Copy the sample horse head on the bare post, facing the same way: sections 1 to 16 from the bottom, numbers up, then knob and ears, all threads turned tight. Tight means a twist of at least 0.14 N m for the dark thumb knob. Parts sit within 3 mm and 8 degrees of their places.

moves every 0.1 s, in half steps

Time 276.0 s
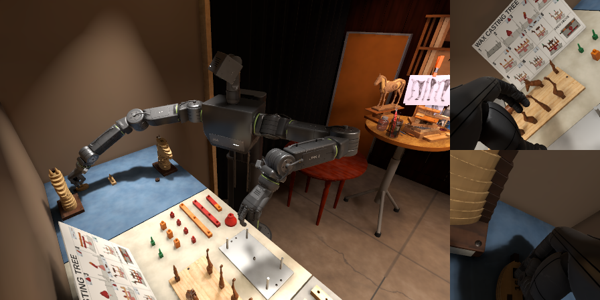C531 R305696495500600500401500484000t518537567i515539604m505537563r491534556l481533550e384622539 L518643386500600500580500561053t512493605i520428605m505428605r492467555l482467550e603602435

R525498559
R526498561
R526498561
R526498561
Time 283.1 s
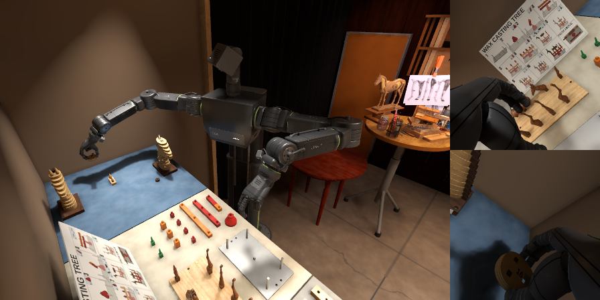C531 R317665521496599510406499465038t513513605i520565605m505563605r492536547l482535543e392607579 L518632386500600500580500561053t512493605i520428605m505428605r492467555l482467550e603592435

R503440501e499444498 L503440501e499442498
R501442502e499444498 L503444501e499442498
R501442502e498442496 L503444501e499442498
R501438502e499440498 L503440503e499440498
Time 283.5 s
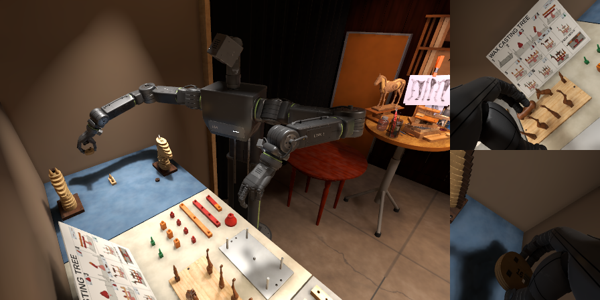C531 R317656521496599510406499465038t513513605i520565605m505563605r492536547l482535543e392597579 L518623386500600500580500561053t512493605i520428605m505428605r492467555l482467550e603583435

R503436501e499438498 L502438504e499440498
R503438501e499438498 L503438503e499438498
R503438501e499438498 L503440501e497438499
R503438501e499440498 L503438501e497438499
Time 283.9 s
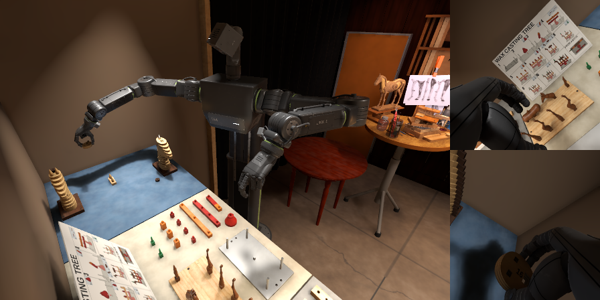C531 R317646521496599510406499465038t513513605i520565605m505563605r492536547l482535543e392587579 L518613387500600500580500561053t512493605i520428605m505428605r492467555l482467550e603573435

R503438501e499440498 L503440501e497440499
R503438501e499442498 L503440501e497442499
R503444501e498442496 L503446501e499444498
R503446501e498442496 L503446501e499444498
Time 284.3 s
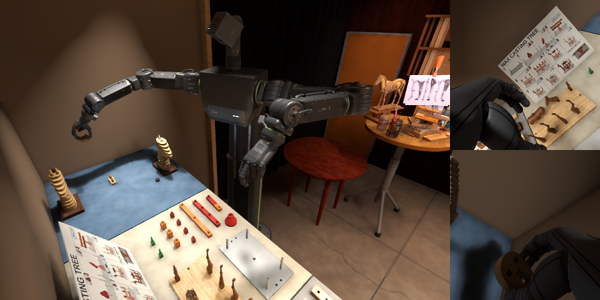C531 R317636521496599510406500465038t513513605i520565605m505563605r492536547l482535543e392578579 L518603387500600500580500561053t512493605i520428605m505428605r492467555l482467550e603563435

R503450501e498442496 L503450501e499444498
R503458501e498448494 L503458501e499450498
R503470501e498464496 L503472501e499464498
hold
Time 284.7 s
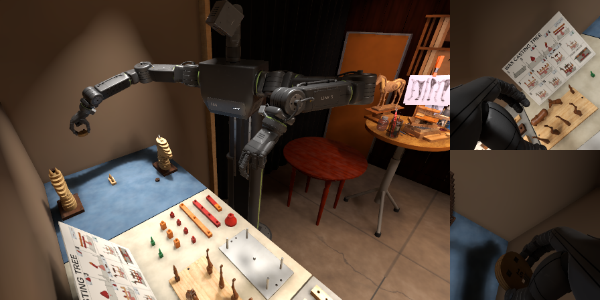C531 R317630521496599510406500465038t513513605i520565605m505563605r492536547l482535543e392569578 L518596386500600500580500561053t512493605i520428605m505428605r492467555l482467550e603555435

hold
hold
hold
B501503500
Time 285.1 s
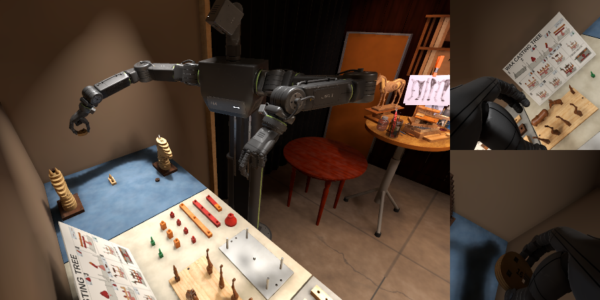C531 R317629521496599510406500465038t513513605i520565605m505563605r492536547l482535543e392569578 L518596386500600500580500561053t512493605i520428605m505428605r492467555l482467550e603555435

B503512500
B507526500
Rt499509499i500496500l500500501 B511540499
R514490492 B514550499
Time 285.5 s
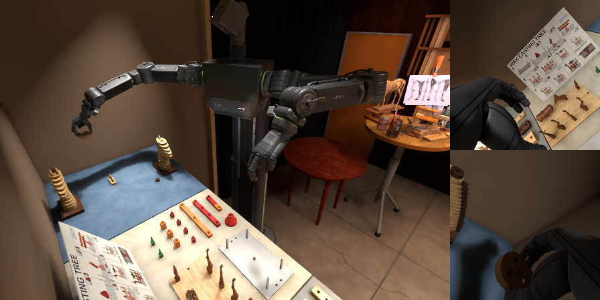C531 R324629514496599509406500466038t512513605i520565605m505563605r492536547l482535543e399569571 L525595379500600499580500560053t512493605i520428605m505428605r492467555l482467550e610555428

B516557499
B517559499
B516556498
R495502509499500498500 B513548498
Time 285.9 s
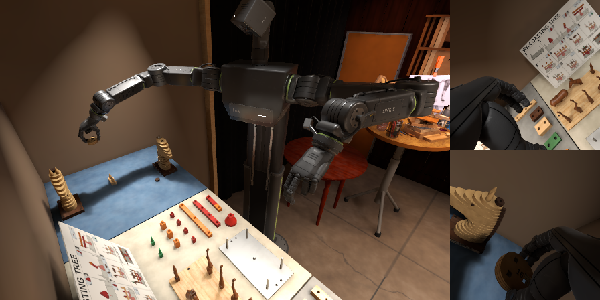C531 R343628495496599510406499466038t512513605i520565605m505563605r492536548l481535544e416569555 L544596359500600500580500560053t512493605i520428605m505428605r492467555l482467550e627555410

L494494511 B510538499
B507525500
hold
Rt502509499
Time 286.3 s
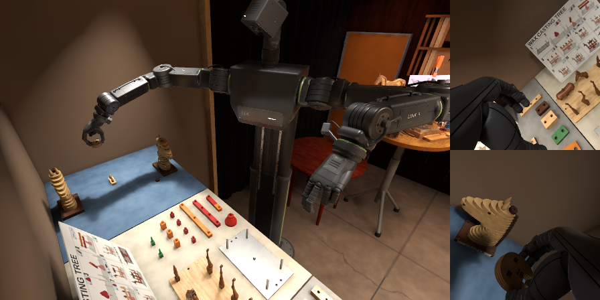C531 R350628489496599510406500466038t512513605i520565605m505563605r492536548l481535544e425569546 L550596353500600500580500560053t512493605i520428605m505428605r492467555l482467550e635555402

hold
hold
hold
hold
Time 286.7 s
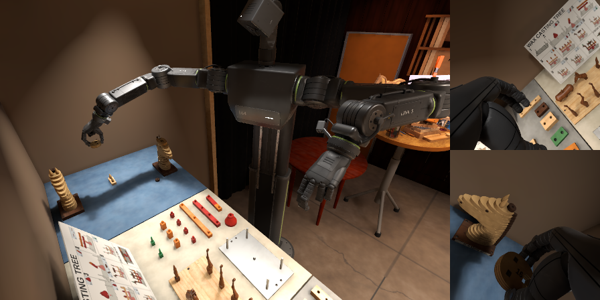C531 R348629491497599509406500466038t513513605i520565605m505563605r492536548l481535544e424569547 L548596355500600500580500560053t512493605i520428605m505428605r492467555l482467550e634555402

hold
hold
hold
R503500507
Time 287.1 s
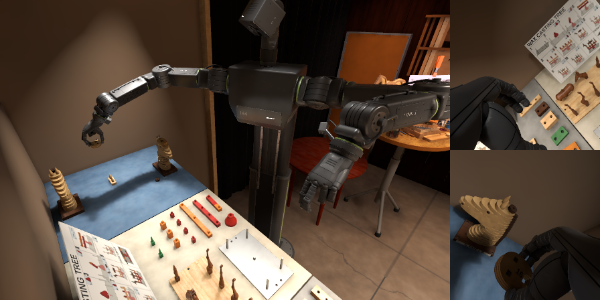C531 R349629490496599510406500466038t513513605i520565605m505563605r492536548l481535544e424569546 L549596354500600500580500560053t512493605i520428605m505428605r492467555l482467550e635555402

R524498520500496500500
R552498541500492500500
R588498567500486500500
R613498586500480500500
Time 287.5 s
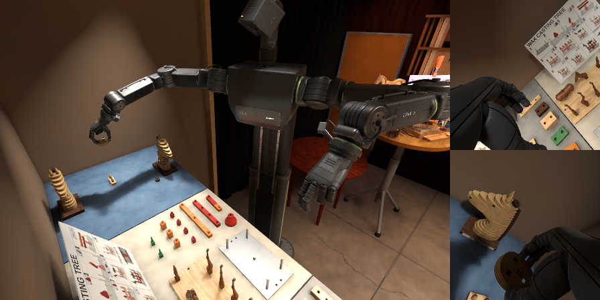C531 R357629497496599510408500461038t513513605i520565605m505563605r492536548l481535544e429571554 L549596354500600500580500560053t512493605i520428605m505428605r492467555l482467550e634555402

R629498601500478500500e617538624
R633498606499476498500e631536616
R636498607499476498500e640528603
R635500605499476498500e651514592
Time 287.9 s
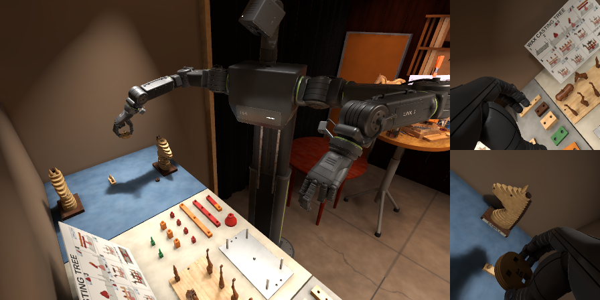C531 R378629514494599509414499450038t513513605i520565605m505563605r492536548l481535544e449577574 L549596354500600500580500560053t512493605i520428605m505428605r492467555l482467550e634555402

R634500603499476498500e656498579
R630500599499476498500e651472563
R611510585501480497500e622442545
R586524568501484497500e584422529
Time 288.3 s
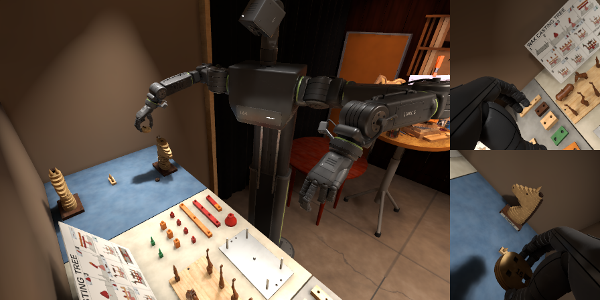C531 R397630529493599508420499439038t513513605i520565605m505563605r492536548l481535544e473574586 L549596354500600500580500560053t512493605i520428605m505428605r492467555l482467550e634554402

R557546545e535428511
R533560527499494498500e503442501
R514550513e488466497
hold
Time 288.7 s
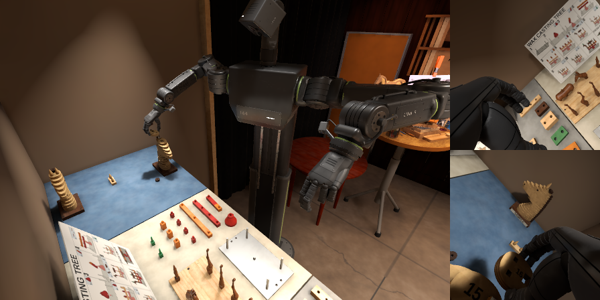C531 R403638533493599508423500437038t513513605i520565605m505563605r492536548l481535544e477564587 L549596354500600500580500560053t512493605i520428605m505428605r492467555l482467550e634555402

hold
hold
hold
R503498501
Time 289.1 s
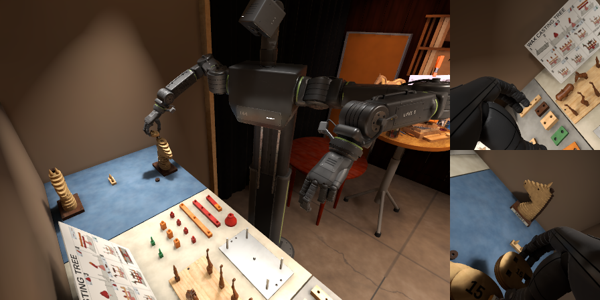C531 R403638534494599508423500437038t513513605i520565605m505563605r492536548l481535544e476564587 L549596354500600500580500560053t512493605i520428605m505428605r492467555l482467550e634555402

R515502509t500515498i499492499m500493498r500500501e506488499
R537508521499498503500t501523495i499488498m500489496e522464501
R546520526497498503500t501524494r499500500e525456502
R537530521t502524494i498487498m500488496l500500499e508470499
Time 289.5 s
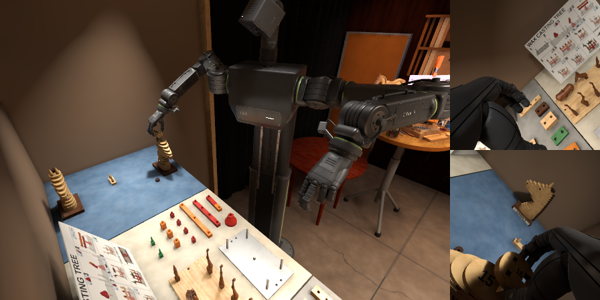C531 R408640536492599507423498436037t513514605i520565605m506562605r491536548l481535544e479560587 L549596354500600500580500560053t512493605i520428605m505428605r492467555l482467550e634555402

R520540511r500500499e490494498
R507546506499500498500e479512496
R501540502e482512499
Re488512498
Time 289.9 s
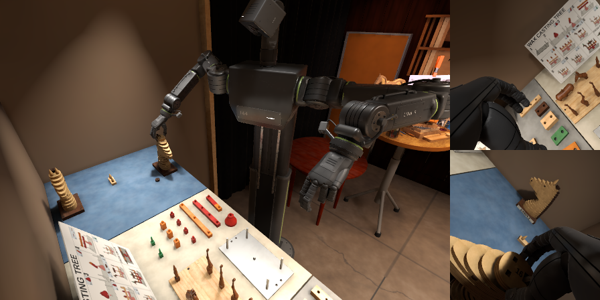C531 R409647537492600506423498436036t513514605i519564606m506562605r492536547l481535543e477560587 L549596354500600500580500560053t512493605i520428605m505428605r492467555l482467550e634555402

hold
hold
R503500501
hold
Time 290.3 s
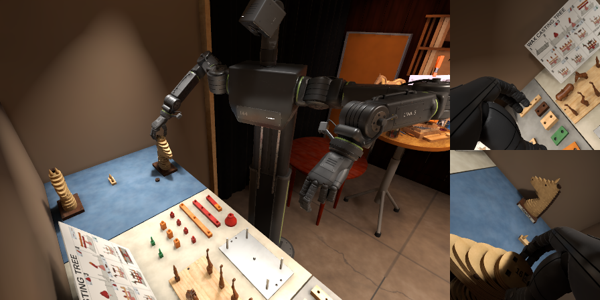C531 R409648537493600506423498436036t513514605i519564606m506562605r492536547l481535543e477561587 L549596354500600500580500560053t512493605i520428605m505428605r492467555l482467550e634555402

hold
Rt501518496i499490498m499491497
R501498502t500506499i500497499m500497499
Rt500499500i500501500m500501500
Rt500499500i500501500
